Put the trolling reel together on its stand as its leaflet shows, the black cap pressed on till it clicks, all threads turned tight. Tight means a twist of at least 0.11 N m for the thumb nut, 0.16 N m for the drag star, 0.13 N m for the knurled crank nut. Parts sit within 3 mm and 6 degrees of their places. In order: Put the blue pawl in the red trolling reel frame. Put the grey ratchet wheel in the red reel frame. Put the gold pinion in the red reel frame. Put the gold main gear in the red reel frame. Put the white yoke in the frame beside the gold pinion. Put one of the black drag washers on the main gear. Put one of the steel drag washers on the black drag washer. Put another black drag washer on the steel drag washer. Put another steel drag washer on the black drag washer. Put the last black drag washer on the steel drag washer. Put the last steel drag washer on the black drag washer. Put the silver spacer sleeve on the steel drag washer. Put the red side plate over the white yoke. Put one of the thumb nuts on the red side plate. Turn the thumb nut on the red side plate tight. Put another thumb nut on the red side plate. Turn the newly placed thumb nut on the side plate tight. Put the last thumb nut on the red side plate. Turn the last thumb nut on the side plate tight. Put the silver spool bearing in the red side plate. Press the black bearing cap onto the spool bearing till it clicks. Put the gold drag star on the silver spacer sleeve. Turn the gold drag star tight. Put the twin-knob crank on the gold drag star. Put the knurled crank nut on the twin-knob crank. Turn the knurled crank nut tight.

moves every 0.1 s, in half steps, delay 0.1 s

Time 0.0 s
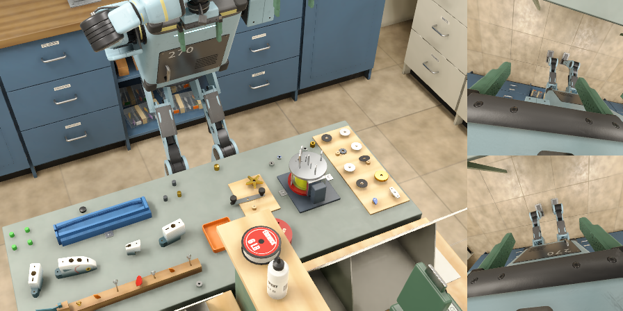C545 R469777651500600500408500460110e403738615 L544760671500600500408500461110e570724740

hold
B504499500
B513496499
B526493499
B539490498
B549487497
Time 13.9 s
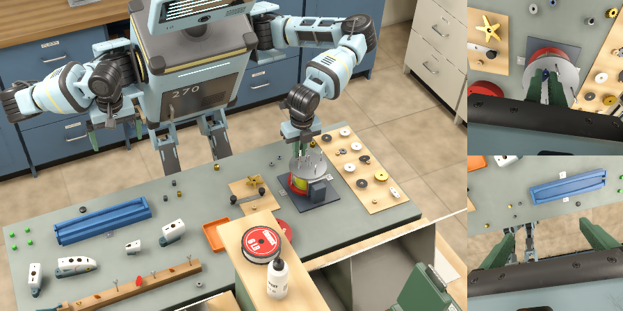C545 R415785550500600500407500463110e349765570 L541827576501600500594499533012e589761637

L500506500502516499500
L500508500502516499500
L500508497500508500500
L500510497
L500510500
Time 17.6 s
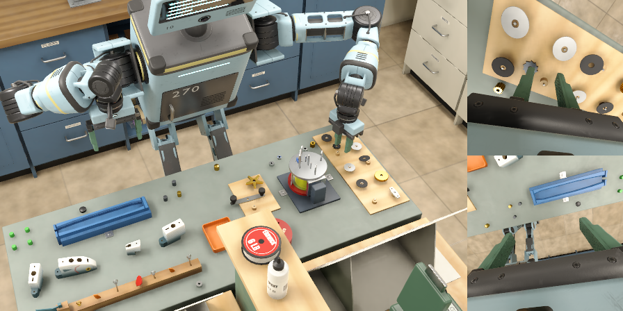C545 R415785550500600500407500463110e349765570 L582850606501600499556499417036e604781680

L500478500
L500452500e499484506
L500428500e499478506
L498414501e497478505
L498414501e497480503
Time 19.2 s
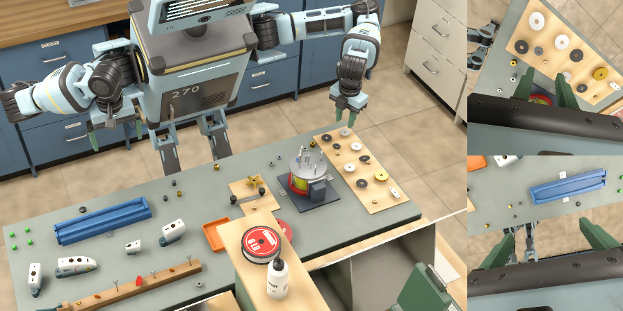C545 R415785550500600500407500463110e349765570 L580827608501600500579499439036e603776683

L488566517500420500500
L489564515500420500500e502514509
L493564511500422500500e501510502
L498560504500426500500e500510497
L498550501500442500500e501510494
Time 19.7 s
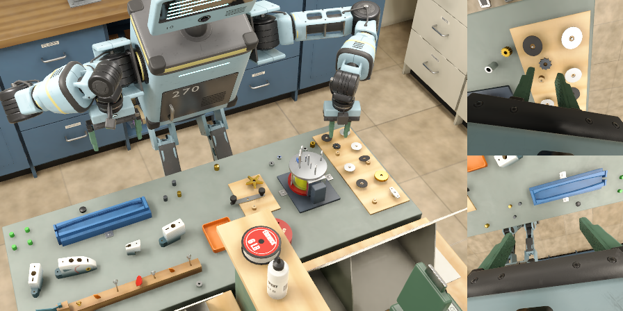C545 R415785550500600500407500463110e349765570 L578843612501600500600499502036e603779685

L500534500500458500500
L500518500500476500500
hold
hold
L501508502
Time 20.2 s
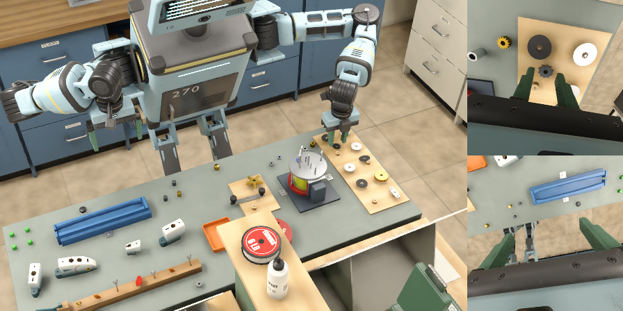C545 R415785550500600500407500463110e349765570 L578850611501600500596499529036e604781684

L501516502
L501520502
L502518499
hold
L500502500
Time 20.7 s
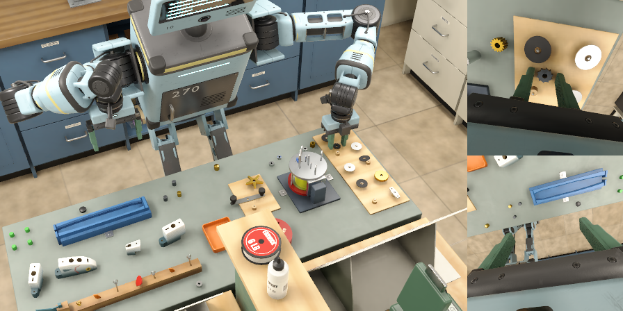C545 R415785550500600500407500463110e349765570 L578854611501600500596499528036e604782683

L500500500500500500464
hold
hold
hold
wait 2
L495478494500506500500
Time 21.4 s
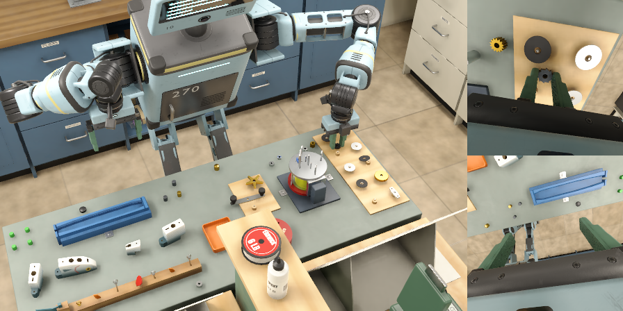C545 R415785550500600500407500463110e349765570 L578854611501600500596499528023e604782683

L487452485500514500500
L473436468500522500500
L461432452500530500500e500464443
L456432443500534500500e492456431
L453434437500534500500
